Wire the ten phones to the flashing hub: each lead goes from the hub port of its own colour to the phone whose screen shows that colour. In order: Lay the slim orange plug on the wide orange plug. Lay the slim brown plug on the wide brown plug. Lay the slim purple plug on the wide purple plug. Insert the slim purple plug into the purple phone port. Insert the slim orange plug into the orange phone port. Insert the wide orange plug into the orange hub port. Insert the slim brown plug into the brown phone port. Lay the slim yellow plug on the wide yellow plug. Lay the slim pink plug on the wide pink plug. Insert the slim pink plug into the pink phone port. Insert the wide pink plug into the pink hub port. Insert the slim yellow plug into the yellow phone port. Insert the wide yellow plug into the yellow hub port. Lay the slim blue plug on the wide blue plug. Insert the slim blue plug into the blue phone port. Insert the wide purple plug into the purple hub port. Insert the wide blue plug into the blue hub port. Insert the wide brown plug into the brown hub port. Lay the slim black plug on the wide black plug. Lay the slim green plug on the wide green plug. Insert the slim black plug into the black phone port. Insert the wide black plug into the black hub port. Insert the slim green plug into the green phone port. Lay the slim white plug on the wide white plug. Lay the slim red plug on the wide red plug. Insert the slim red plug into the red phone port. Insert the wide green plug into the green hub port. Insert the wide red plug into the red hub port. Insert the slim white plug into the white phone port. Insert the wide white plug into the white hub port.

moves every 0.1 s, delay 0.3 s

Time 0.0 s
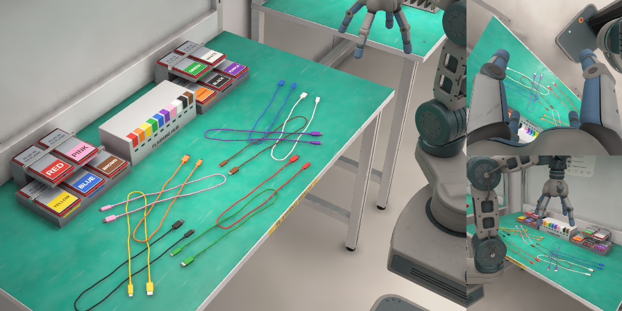C540 R588710622500600500443500418160t500407658i593500658m500593658r407500658e626666564

hold
B501500503
B504500512
B508500526
R498500500 B513500539
B516501549
B519501557
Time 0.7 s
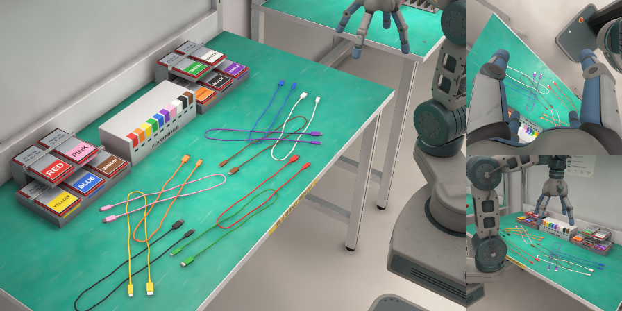C540 R586710622500600500444500417160t500407658i593500658m500593658r407500658e624666564

R499500499 B521501563
B523501569
B525502574
B525502576
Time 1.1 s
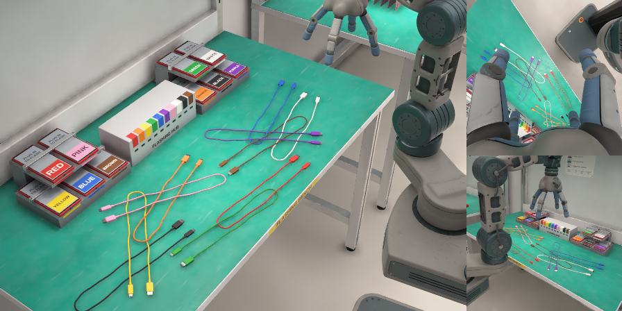C540 R565710616500600500457500410160t500407658i593500658m500593658r407500658e611666565

B525502574
B524502570
B522502566
B520501559
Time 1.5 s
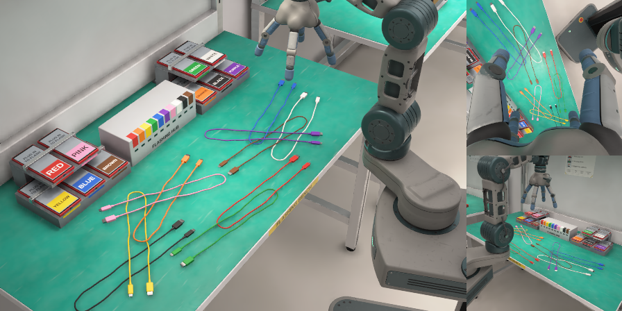C540 R534710600500600500479500402160t500407658i593500658m500593658r407500658e591666561

B518501551
B514501542
B510501532
B507501519
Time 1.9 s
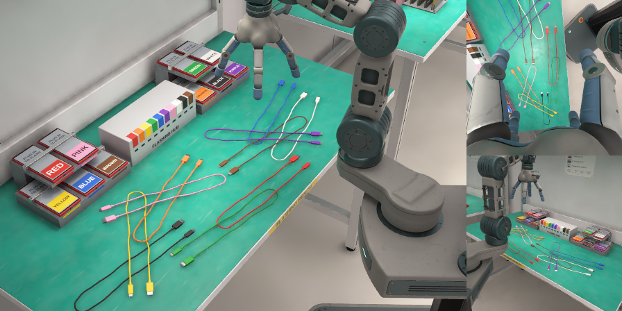C540 R508710579500600500501500400160t500407658i593500658m500593658r407500658e574666554

R501500501
R501500502 B502500494
B505500482
B510500469
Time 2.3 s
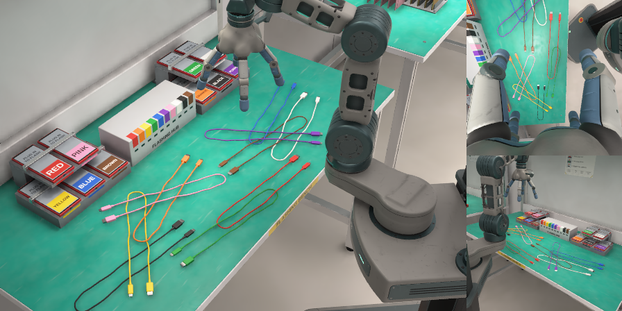C540 R500710569500600500510500400160t500407658i593500658m500593658r407500658e566666549

B514500457
B517500447
R501500501 B520499438
R500500501 B522499431
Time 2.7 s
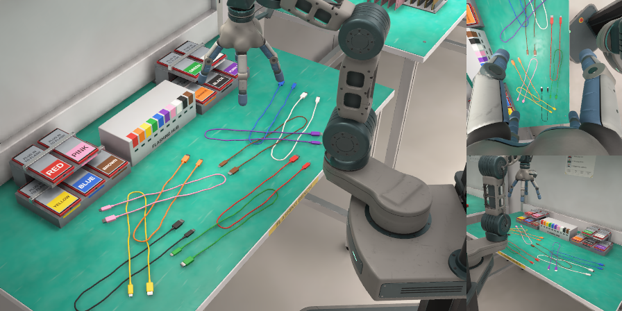C540 R500710575500600500505500400160t500407658i593500658m500593658r407500658e565666551

B523499426
R500500501 B524498423
B525498421
B525498424
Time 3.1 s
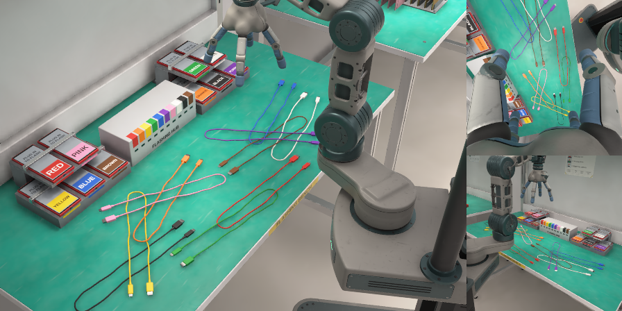C540 R503710597500600500484500401160t500407658i593500658m500593658r407500658e562666559

B524498428
B522498433
B519499442
B516499452
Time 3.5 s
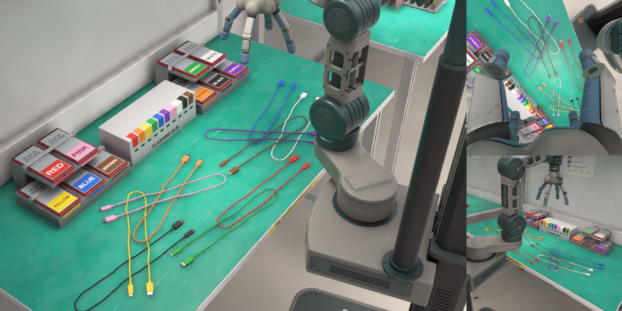C540 R511710618500600500464500407160t500407658i593500658m500593658r407500658e561666570

B513499462
R500500499 B509499473
R499500499 B505499486
hold
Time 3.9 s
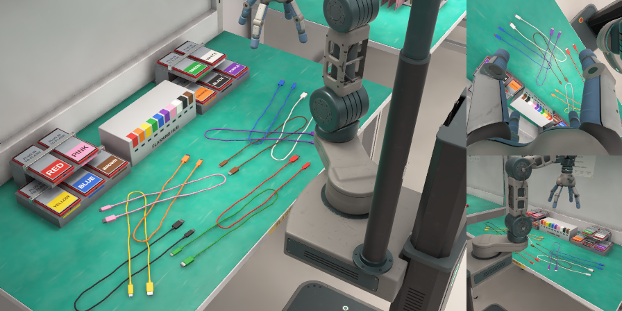C540 R522710636500600500446500416160t500407658i593500658m500593658r407500658e562666578

hold
hold
hold
hold
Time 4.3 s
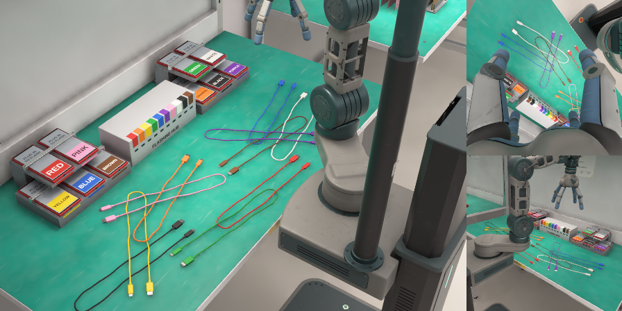C540 R525710639500600500443500418160t500407658i593500658m500593658r407500658e562666581

R498503498500499500500t500511500i490500500m500490500r510500500 B500500500
R496505496500498500500t500512500i488500500m500488500r512500500
R494507495500497500500t500511500i489500500m500489500r511500500
R493508494500497500500t500511499i490500499m500490499r510500499
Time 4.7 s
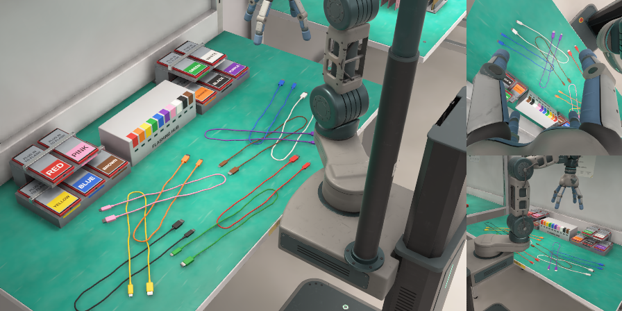C540 R524710639500600500443500417160t500407658i593500658m500593658r407500658e562666581

R492510494500496500500t500511500i490500500m500490500r510500500
R491512493500495500500t500511500i489500500m500489500r511500500
R490514491500495500500t500512500i489500500m500489500r511500500
R488514490500495500500t500511500i489500500m500489500r511500500
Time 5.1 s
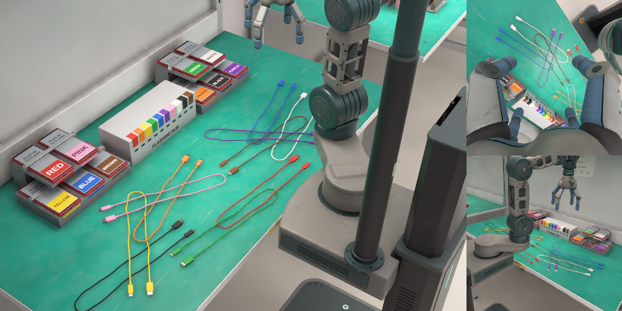C540 R522714636500600500447500415134t500424658i578500658m500578658r422500658e562666580

R487515489500494500500t500511500i489500500m500489500r511500500
R487516490500493500500t500512500i489500500m500489500r511500500
R487516490500494500500t500512500i489500500m500489500r511500500
R487516489500494500500t500512500i488500500m500488500r512500500
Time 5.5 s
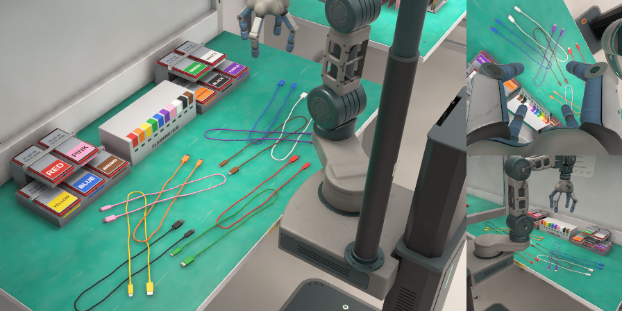C540 R517720633500600500454500411107t500439658i565500658m500565658r435500658e563666578

R487516489500494500500t500512500i488500500m500488500r512500500
R488516489500494500500t500513500i488500500m500488500r512500500
R488516490500494500500t500513500i487500500m500487500r513500500
R487516490500493500500t500513500i487500500m500487500r513500500
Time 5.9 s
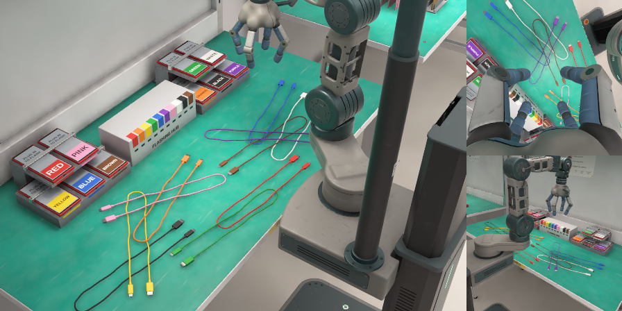C540 R512727628500600500463500407078t500454658i551500658m500551658r449500658e562666577

R487516489500493501500t500513500i487500500m500487500r513500500
R487516489500494501500t500506499i487500499m500487499r513500499
R487516489500494500500t500506499i487500499m500487499r513500499
R487516490500494500500t500509496i488500495m500488495r512500495
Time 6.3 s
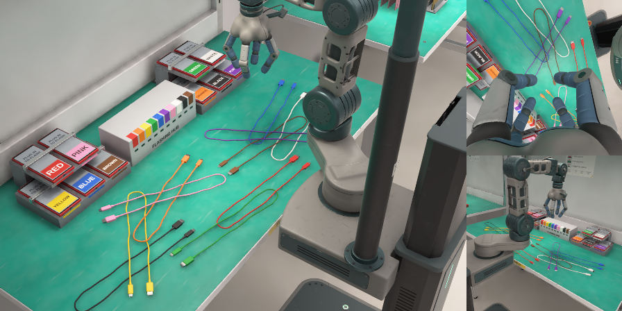C540 R506734624501600500472500404046t500471658i536500658m500536658r464500658e561666577

R487516490500494500500t500503500i496500500m500496500r504500500
R488516489500494500500t500507497i488500495m500488495r512500495
R487516489500494500500t500515492i474500486m500474486r526500486
R487516490500494501500t500501500i498500500m500498500r502500500
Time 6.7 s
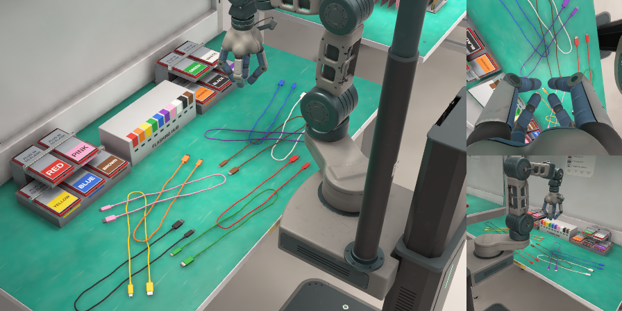C540 R501740619500600500479500402024t500479656i523500656m500523656r477500656e559666577

R487516490500493501500t500504499i493500497m500493497r507500497
R487516489500494500500t500491505i511500506m500510506r489500506
R487516489500494500500
R487516489500494500500m500509504
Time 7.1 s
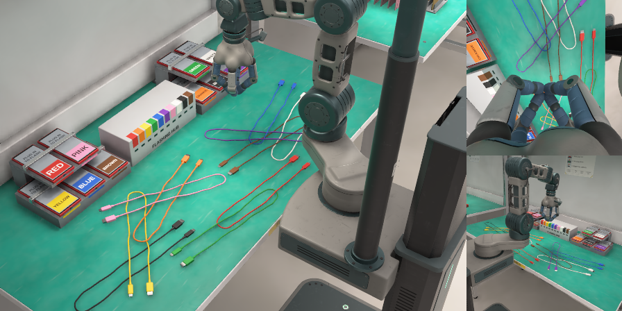C540 R495748614500600500489500401007t500486654i512500653m500512653r488500653e556666578

R488515490500494501500
R488516490500494501500
R487516489500493500500
R487516489500493500500
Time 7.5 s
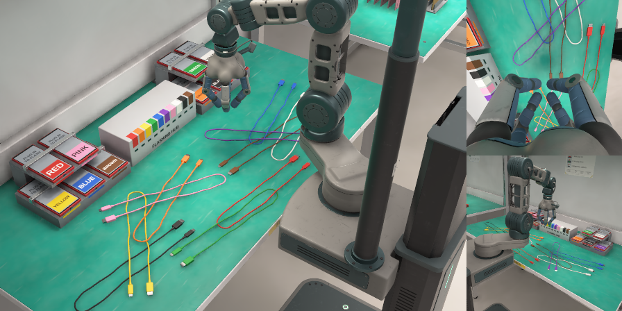C540 R490755609500600500499500400022t500479657i520500657m500520657r480500657e551666579

R487516490500494500500
R488516490500494501500
R487516489500494501500
R487516489500494500500
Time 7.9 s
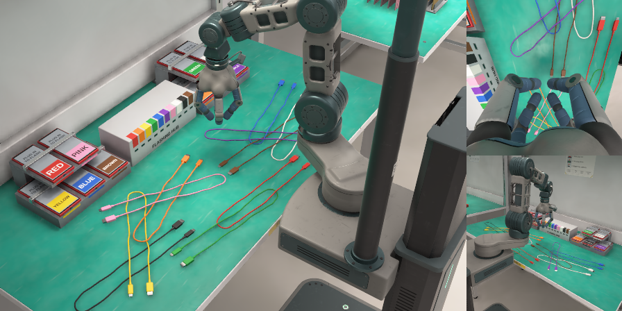C540 R484762605500600500509500400023t500479658i521500657m500521657r479500657e546667580

R487516489500494500500
R487516490500494500500
R488516490500494501500
R487516490500494501500
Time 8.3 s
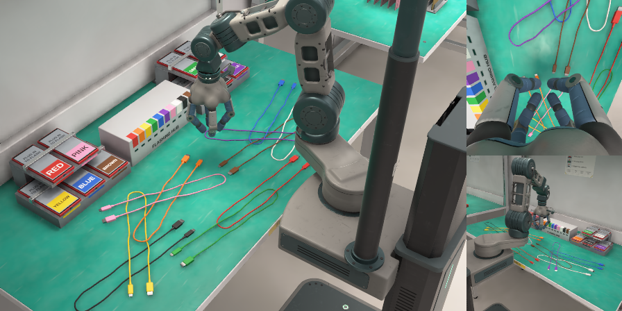C540 R479769600500600500517500402023t500479658i521500657m500521657r479500658e539667580

R487516489500494500500
R487516489500493500500
R486517488500493500500
R486517489500493501500
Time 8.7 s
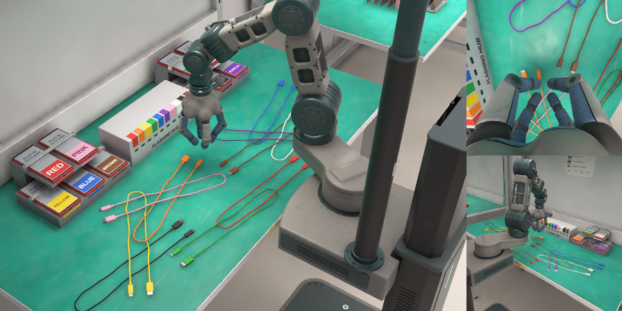C540 R474776596500600500526500403023t500479658i521500658m500521657r479500658e531669580

R489513491500495501500
R494508495500497500500
R497503498
R499501499
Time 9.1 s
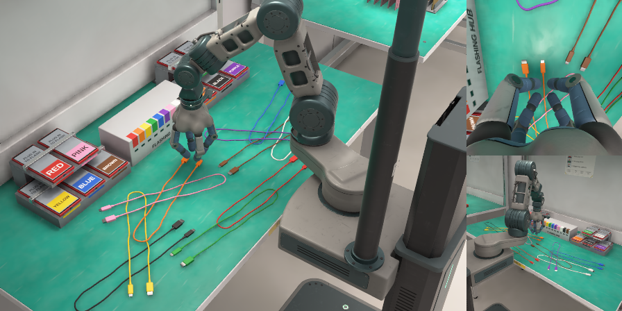C540 R468782591500600500535500406023t500479658i521500658m500521657r479500658e523671580

hold
R500500500
hold
hold
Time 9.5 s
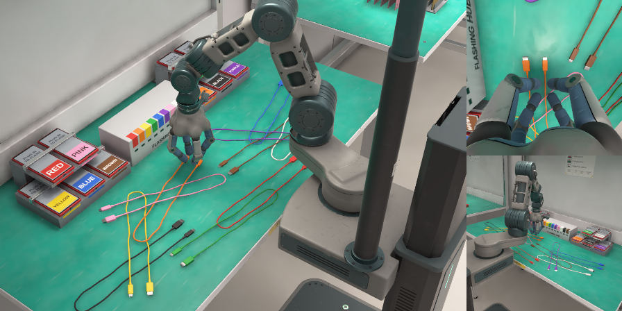C540 R466785590500600500537500407023t500479658i521500658m500521657r479500658e520672579

hold
R504505507500499500500
R507510514
R509516519501499501500
R509519519501499501500
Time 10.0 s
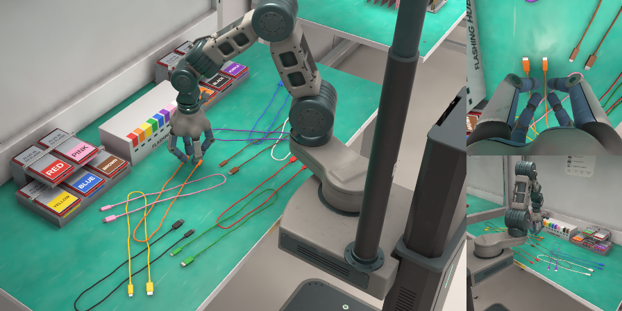C540 R466785590500600500537500407023t500479658i521500658m500521657r479500658e520672580

R506519512
R502517505
R500511501
R500506500
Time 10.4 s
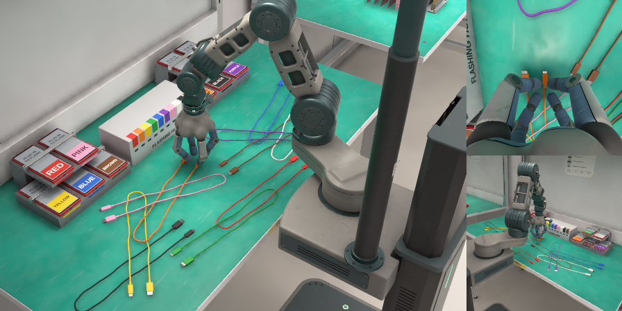C540 R470791597500600500539501408023t500479658i521500658m500521657r479500658e518674583

hold
R500502500
Rt500505500m500495500r505500500
hold
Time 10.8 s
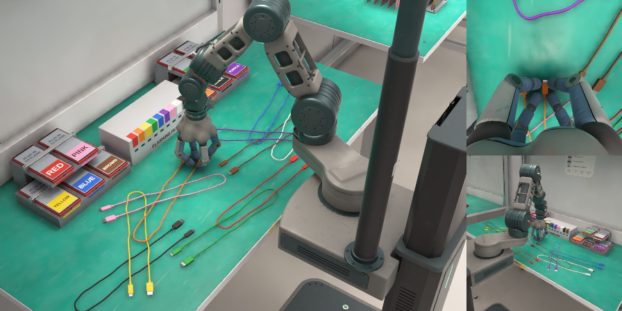C540 R470796598500600500539501408023t500479658i521500657m500521657r479500657e515675585

Rt500506500r505500500
Rt500506500m500494500r505500500
Rt500502499i499500499m500498499r502500499
Rt500505497i492500497m500490496r508500496
